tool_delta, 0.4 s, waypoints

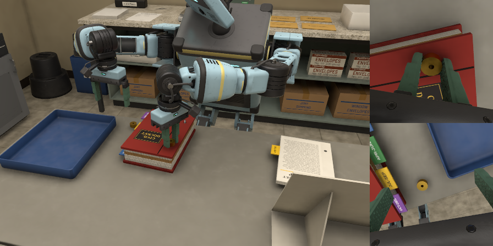R -257 493 939, 0 100 0, -92 0 39, 110. L -47 550 770, 0 100 0, -70 0 -71, 26. Base. Camera 632, 0 53 85, 100 1 0

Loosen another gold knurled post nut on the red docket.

R500500500500500589500 L500500500500499398474 B500500500
